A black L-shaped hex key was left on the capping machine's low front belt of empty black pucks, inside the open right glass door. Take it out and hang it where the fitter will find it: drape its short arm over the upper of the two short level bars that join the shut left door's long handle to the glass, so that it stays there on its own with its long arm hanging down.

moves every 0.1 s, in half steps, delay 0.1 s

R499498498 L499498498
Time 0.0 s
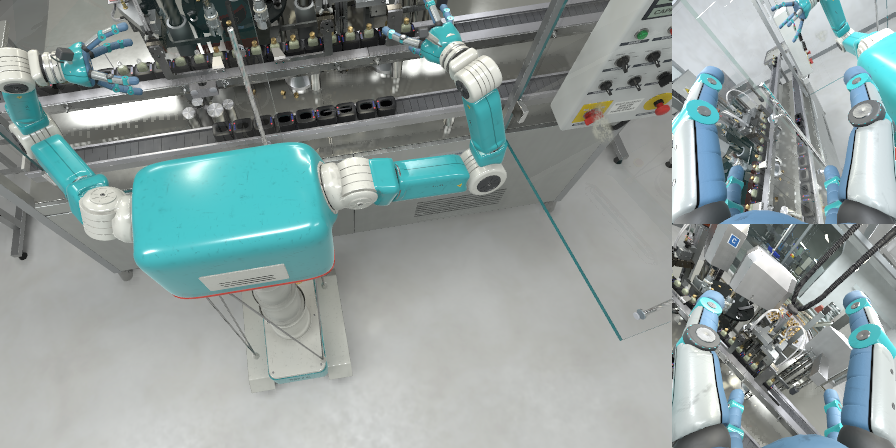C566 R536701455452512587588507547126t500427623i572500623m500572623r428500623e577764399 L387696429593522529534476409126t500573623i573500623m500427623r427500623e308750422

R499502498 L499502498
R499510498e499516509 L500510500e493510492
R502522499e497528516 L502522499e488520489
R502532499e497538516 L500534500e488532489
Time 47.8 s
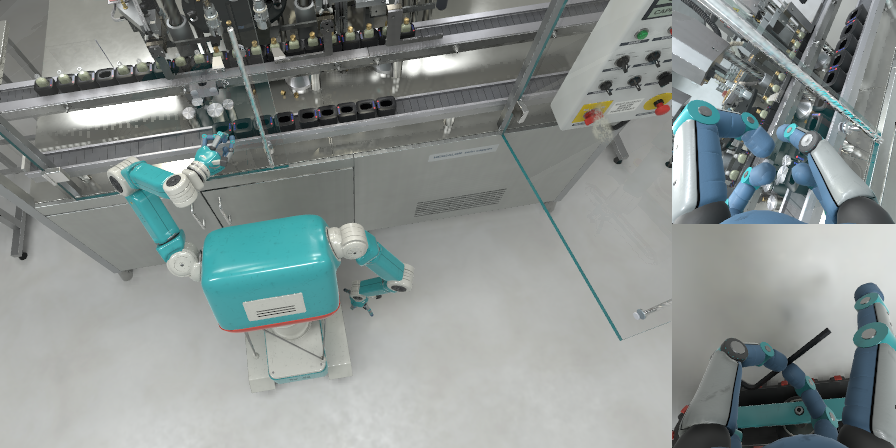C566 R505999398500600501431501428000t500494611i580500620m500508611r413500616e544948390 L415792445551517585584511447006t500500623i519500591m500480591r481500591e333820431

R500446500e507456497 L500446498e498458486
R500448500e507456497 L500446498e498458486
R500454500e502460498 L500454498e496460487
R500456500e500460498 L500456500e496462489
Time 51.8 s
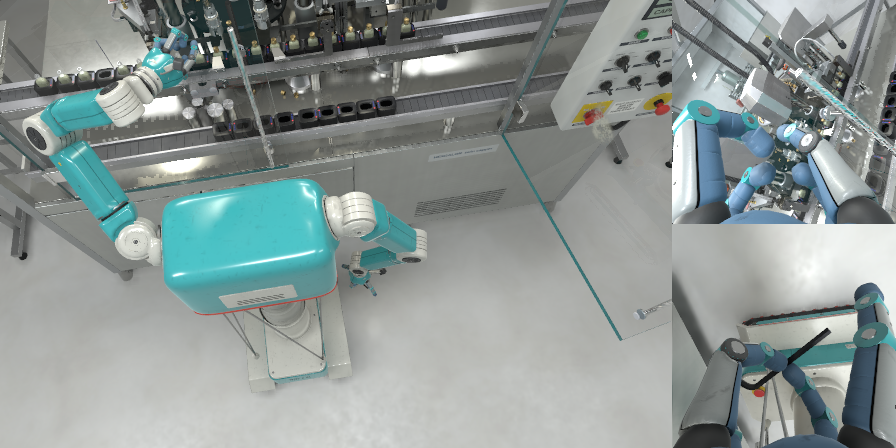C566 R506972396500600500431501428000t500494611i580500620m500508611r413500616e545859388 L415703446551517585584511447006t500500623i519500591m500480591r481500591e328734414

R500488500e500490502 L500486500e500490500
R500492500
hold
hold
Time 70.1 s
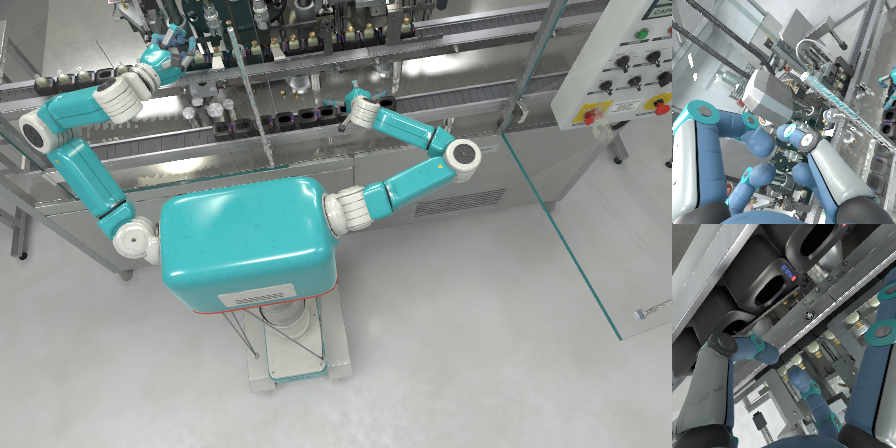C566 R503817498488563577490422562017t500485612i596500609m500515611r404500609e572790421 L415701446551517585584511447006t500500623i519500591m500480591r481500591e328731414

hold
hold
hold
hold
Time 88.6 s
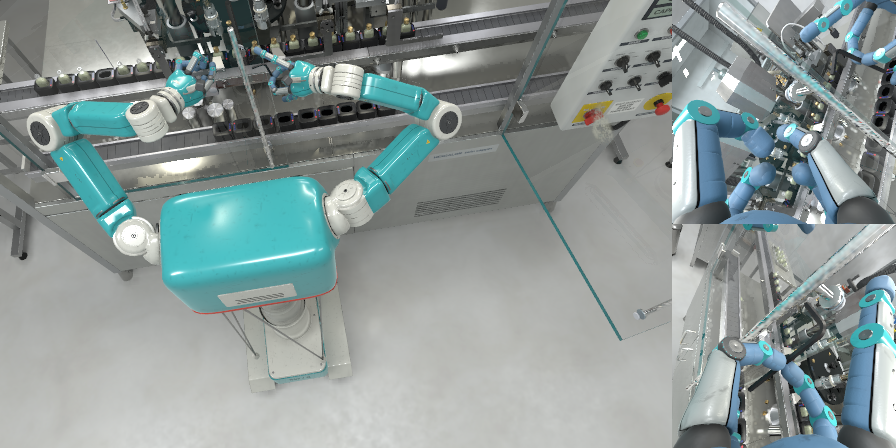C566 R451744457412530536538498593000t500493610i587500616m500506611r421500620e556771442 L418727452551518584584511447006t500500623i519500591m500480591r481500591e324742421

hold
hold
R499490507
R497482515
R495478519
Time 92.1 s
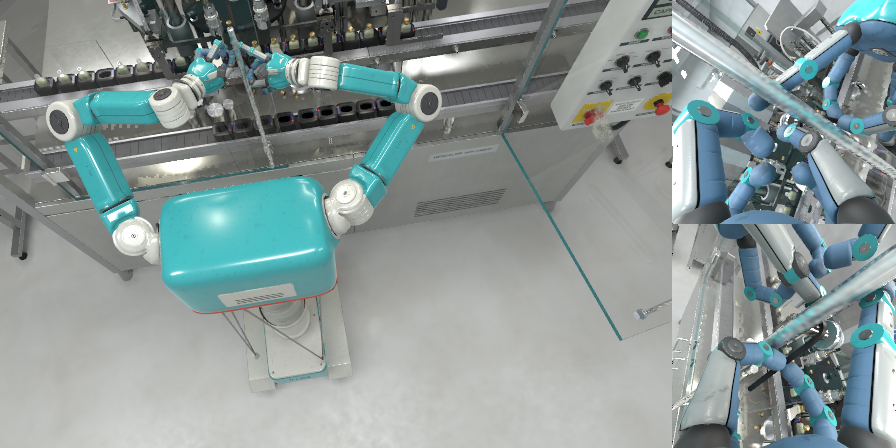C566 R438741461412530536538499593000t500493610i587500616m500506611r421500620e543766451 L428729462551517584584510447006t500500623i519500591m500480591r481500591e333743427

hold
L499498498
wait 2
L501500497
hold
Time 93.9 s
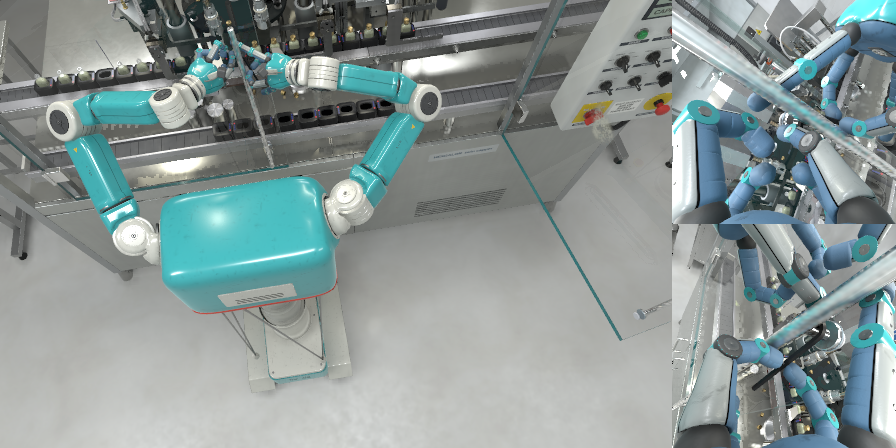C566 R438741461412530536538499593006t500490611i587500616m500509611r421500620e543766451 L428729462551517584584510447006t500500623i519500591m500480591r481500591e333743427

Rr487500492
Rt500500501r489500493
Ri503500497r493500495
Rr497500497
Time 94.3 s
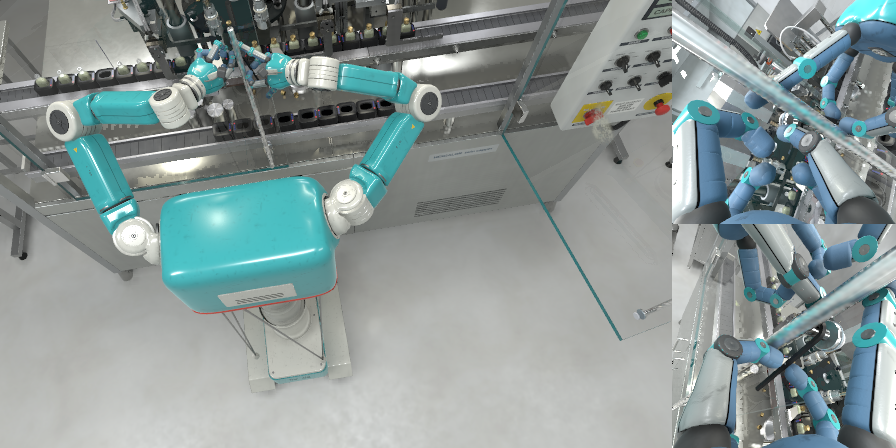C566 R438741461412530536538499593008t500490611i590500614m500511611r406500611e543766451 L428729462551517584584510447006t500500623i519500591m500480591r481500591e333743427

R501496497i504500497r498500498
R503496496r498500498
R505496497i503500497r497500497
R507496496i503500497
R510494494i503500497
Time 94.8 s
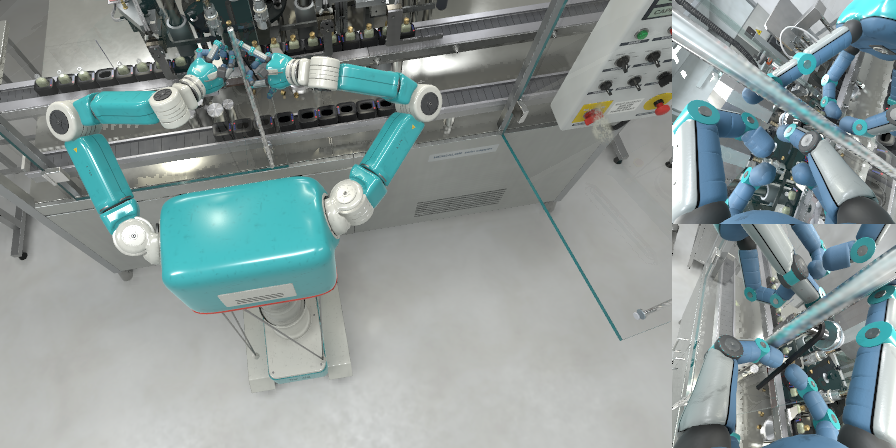C566 R438741461412530536538498593008t500490611i592500612m500511611r406500611e544766451 L428729462551517584584510447006t500500623i519500591m500480591r481500591e333743427

R514494492i506500494
R518492492
R523492492
R515494494i503500497
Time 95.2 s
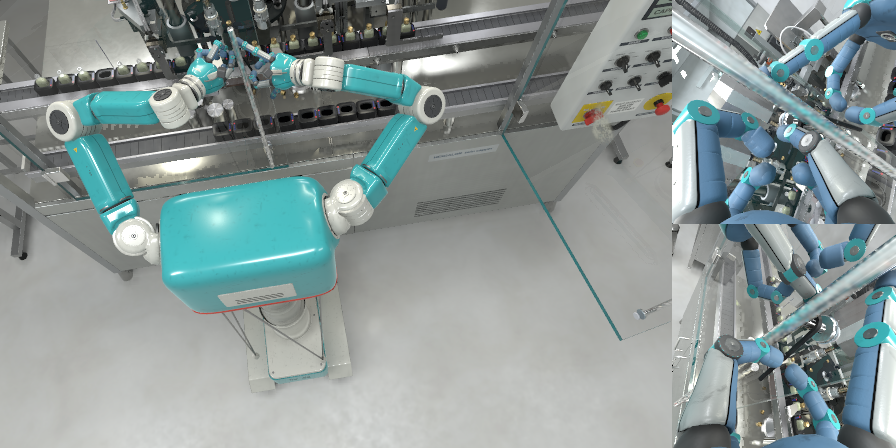C566 R441740460412530536538499593008t500490611i593500612m500511611r406500611e546766449 L428729462551517584584510447006t500500623i519500591m500480591r481500591e333743427

Ri503500497
hold
hold
hold
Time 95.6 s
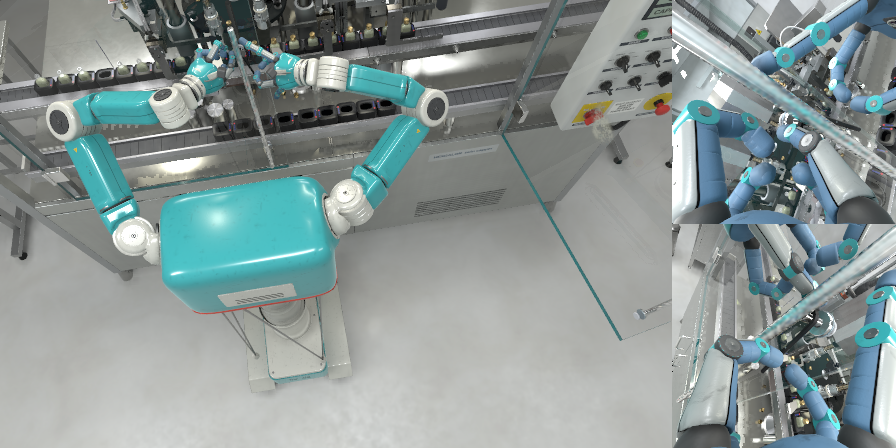C566 R443740459412530536538498593008t500490611i593500612m500511611r406500611e547766448 L428729462551517584584510447006t500500623i519500591m500480591r481500591e333743427

hold
hold
L500496500
hold
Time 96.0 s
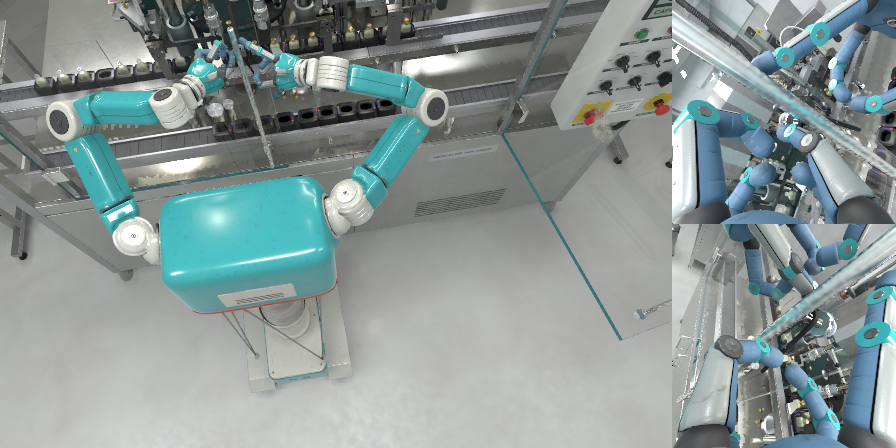C566 R443740459412530536538499593008t500490611i593500612m500511611r406500611e547766448 L428729462551517584584510447006t500500623i519500591m500480591r481500591e333743427

L501494497
hold
hold
L501496497
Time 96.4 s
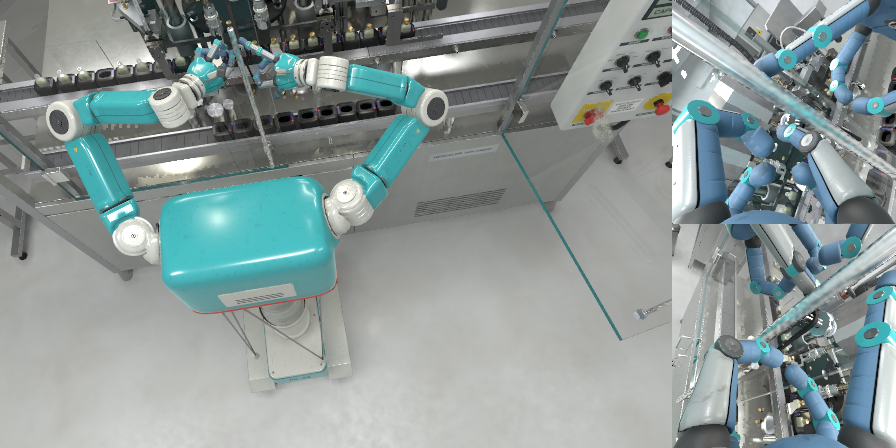C566 R443740459412530536538499593008t500490611i593500612m500511611r406500611e547766448 L428729462551517584584510447006t500500623i519500591m500480591r481500591e333743427

hold
L499494498
hold
hold
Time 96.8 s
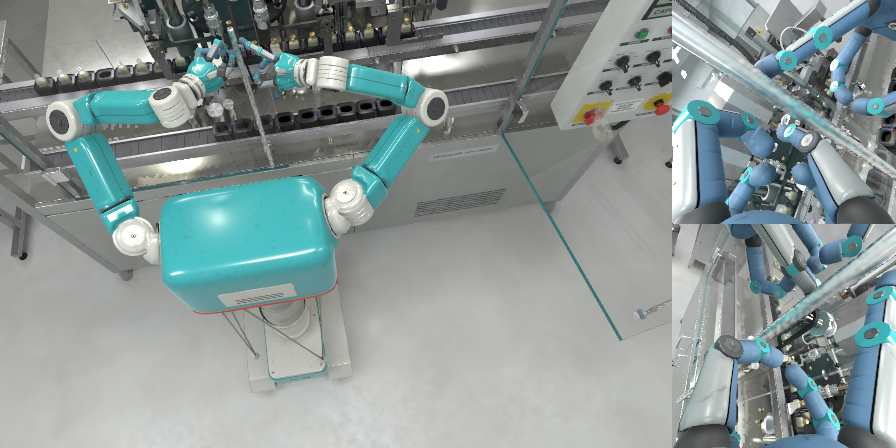C566 R443740459412530536538499593008t500490611i593500612m500511611r406500611e547766448 L428729462551517584584510447006t500500623i519500591m500480591r481500591e333743427

hold
hold
hold
hold
L502496499
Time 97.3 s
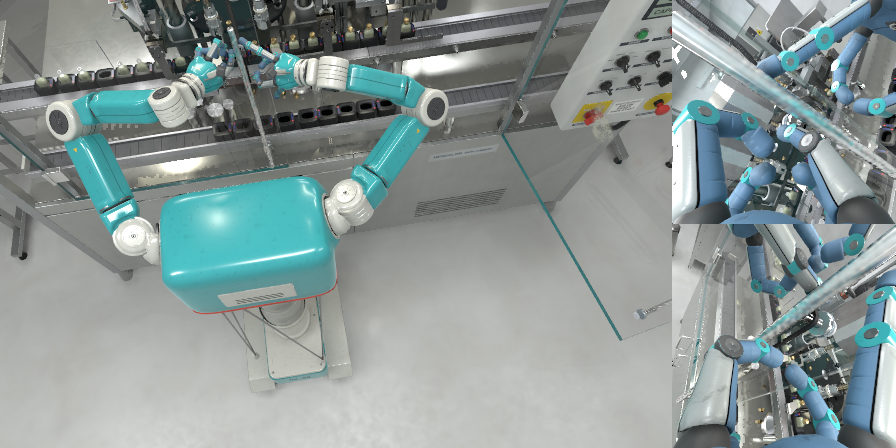C566 R443740459412530536538499593008t500490611i593500612m500511611r406500611e547766448 L428728462551517584584510447006t500500623i519500591m500480591r481500591e333743427

hold
L501496497
hold
hold
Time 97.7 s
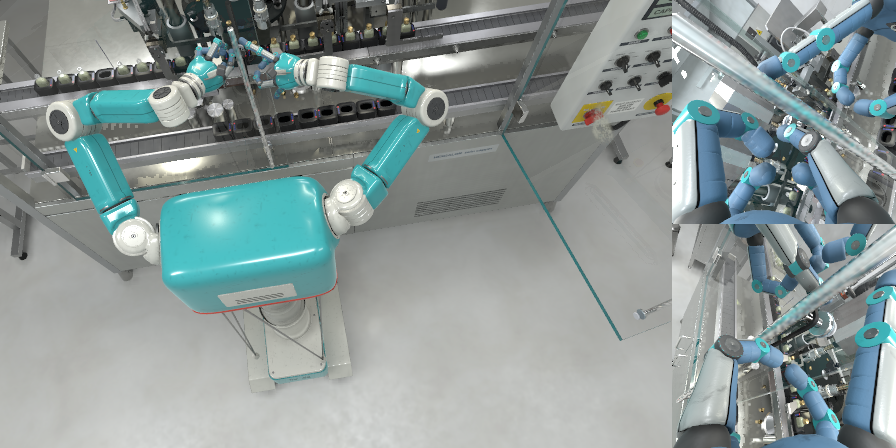C566 R443740459412530536538499593008t500490611i593500612m500511611r406500611e547766448 L428728462551517584584510447006t500500623i519500591m500480591r481500591e334743427

L499496498
hold
L501494497
hold
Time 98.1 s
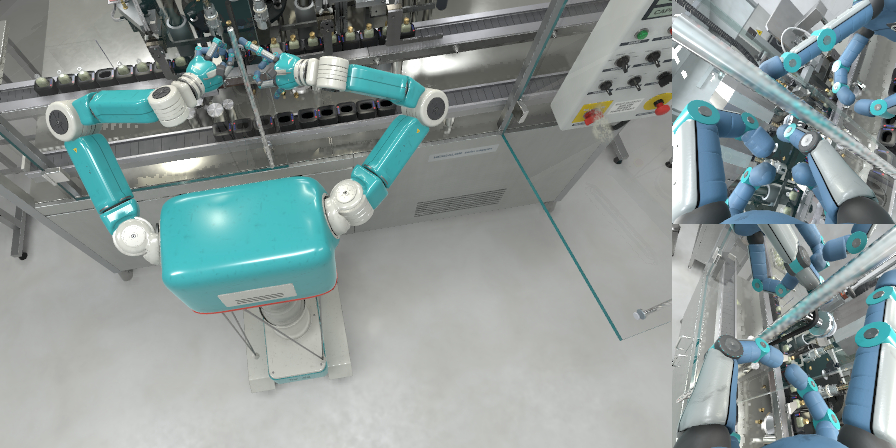C566 R443740459412530536538499593008t500490611i593500612m500511611r406500611e547766448 L428728462551517584584510447006t500500623i519500591m500480591r481500591e333743427

hold
hold
L499496498
hold
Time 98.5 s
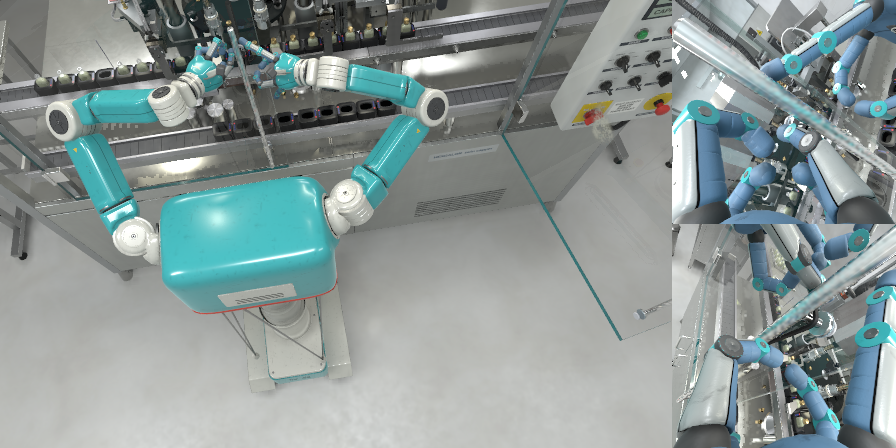C566 R443740459412530536538499593008t500490611i593500612m500511611r406500611e547766448 L428727462551517584584510447006t500500623i519500591m500480591r481500591e334742427

hold
L502496499
L502494499
L501494497
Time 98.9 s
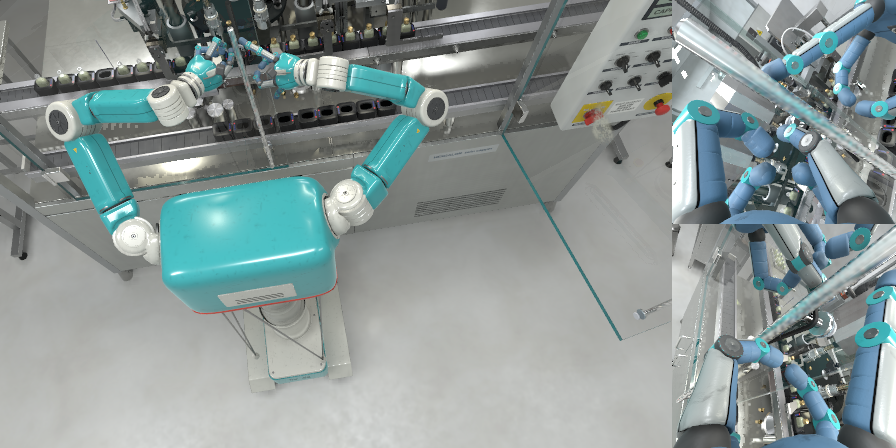C566 R443740459412530536538499593008t500490611i593500612m500511611r406500611e547766448 L428727462551517584584510447006t500500623i519500591m500480591r481500591e334742427

hold
L499496498
hold
hold
R507496496 L499494498
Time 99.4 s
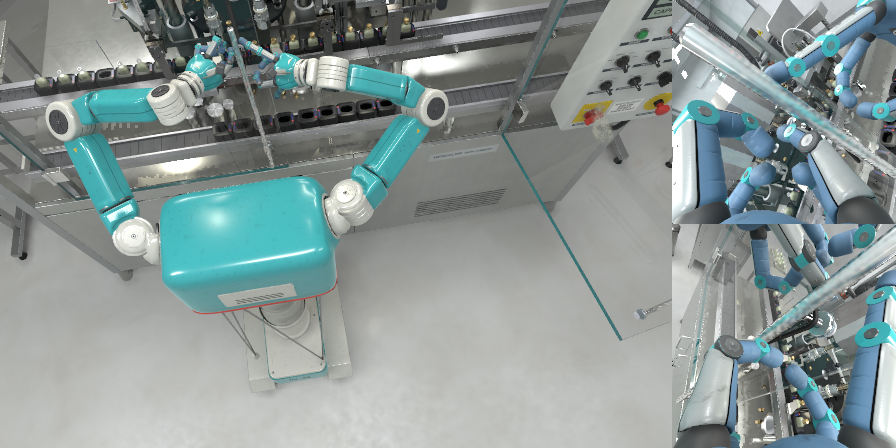C566 R443740459412530536538499593008t500490611i593500612m500511611r406500611e547766448 L428727462551517584584510447006t500500623i519500591m500480591r481500591e334742427

R515494494 L497490495
R528492489 L493484488
R540490485t500496500m500504500 L488482482
R553488480t500487500m500512500 L479482470
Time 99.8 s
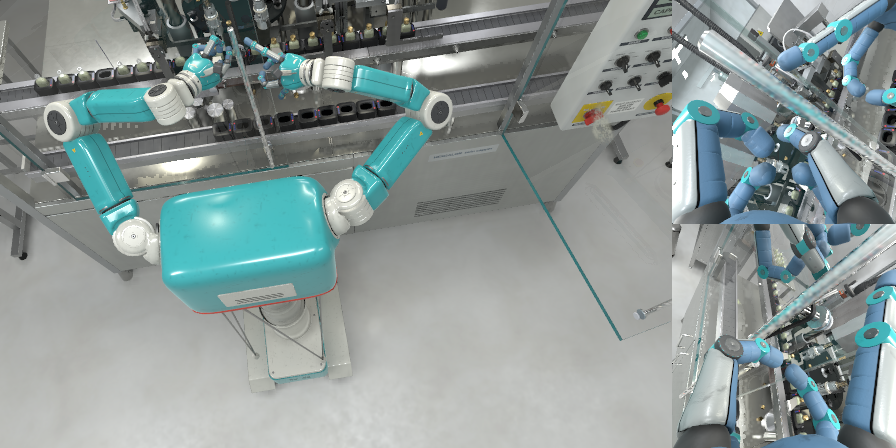C566 R447739458412530536538498593008t500490611i593500612m500511611r406500611e550767446 L427725461551517584584510447006t500500623i519500591m500480591r481500591e333741426

R562488475 L470484462
R556490473m500509500 L463488454
R546492479 L459490450
R531496485e523506471 L462492457
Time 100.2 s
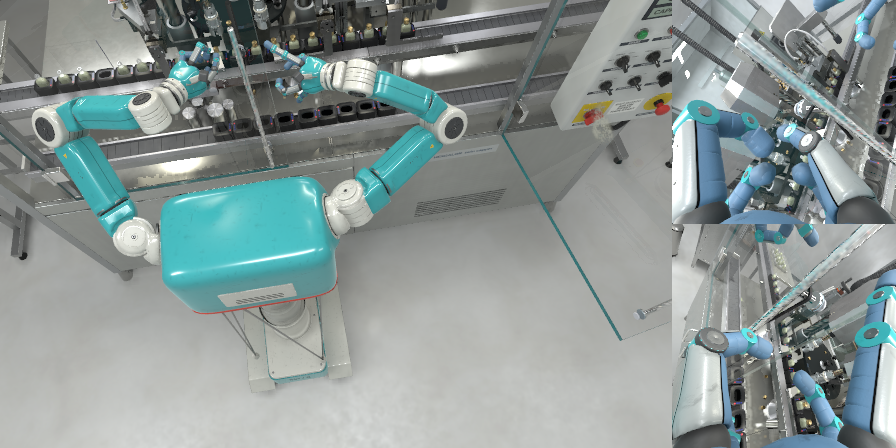C566 R459737453412530536538498593031t500477611i593500612m500522611r406500611e559769438 L420722453551517584584510447006t500500623i519500591m500480591r481500591e328740422

R520496491e516504480 L471496468
Re507502492 L485498481
hold
R500498500
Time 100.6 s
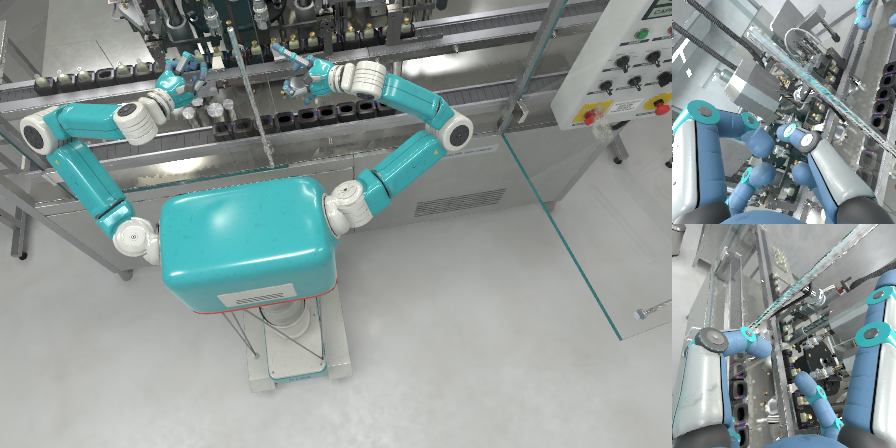C566 R463737452412530536538498593033t500477611i593500612m500523611r406500611e562770434 L415721447551517584584510447006t500500623i519500591m500480591r481500591e323740418

L500498500
hold
hold
hold
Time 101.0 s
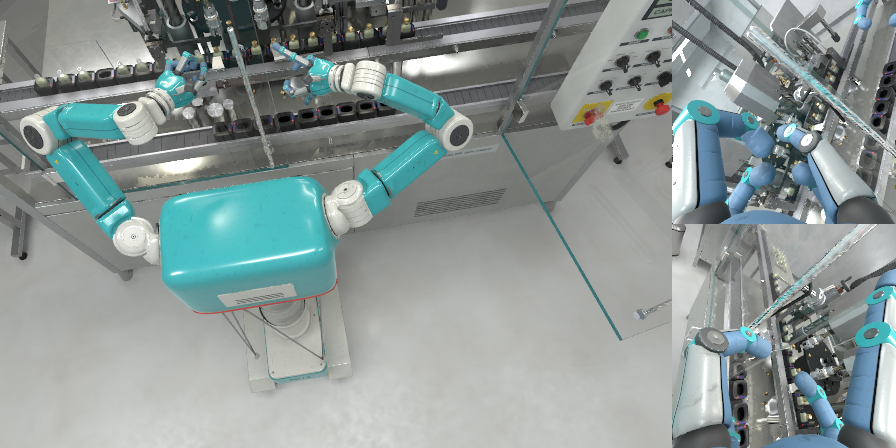C566 R463737452412531536538498593033t500477611i593500612m500523611r406500611e562770434 L415721447551517584584510447006t500500623i519500591m500480591r481500591e323739418

hold
hold
hold
hold
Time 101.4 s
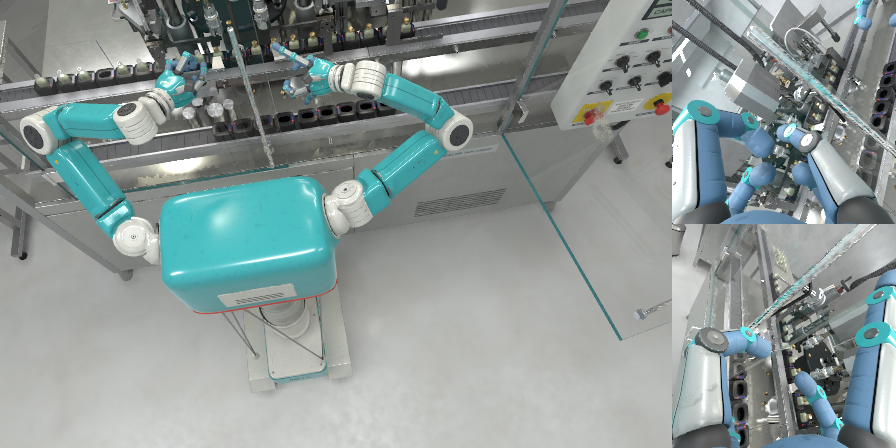C566 R463737452412531536538498593033t500477611i593500612m500523611r406500611e562770434 L415721447551517584584510447006t500500623i519500591m500480591r481500591e323739418

hold
hold
hold
hold
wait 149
done
